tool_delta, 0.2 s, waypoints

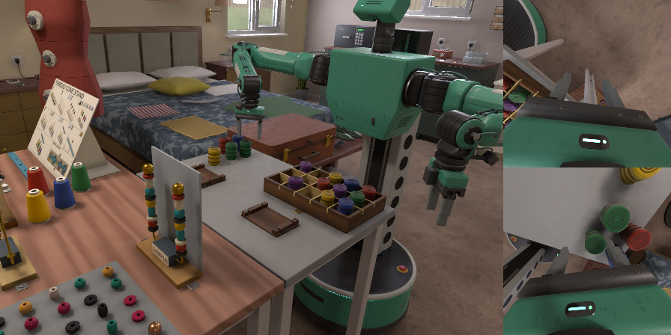R 8 493 1437, 1 100 0, -96 1 27, 73. L 458 440 762, 0 100 0, -12 0 -99, 63. Base. Camera 591, 1 41 91, 100 -4 0

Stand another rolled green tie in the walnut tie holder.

R489518501500499503500 L500500500 B500500500
